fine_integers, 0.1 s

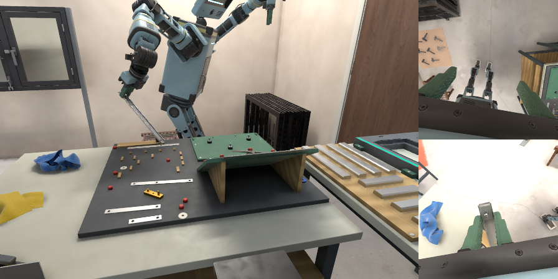R -162 -694 237, -62 24 -74, 37 93 -1, 21. L 483 16 556, 0 0 -100, 0 -100 0, 110. Base. Camera 344 -1675 445, -13 92 -38, 99 14 0
-16164,-69364,23669,-4562,-23696,-1680,2141,48293,1620,55588,31397,27,8,11000,0,0,0

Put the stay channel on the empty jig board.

-15900,-69332,24092,-4479,-23782,-1605,1179,48306,1610,55583,31397,27,7,11000,13,-8,0
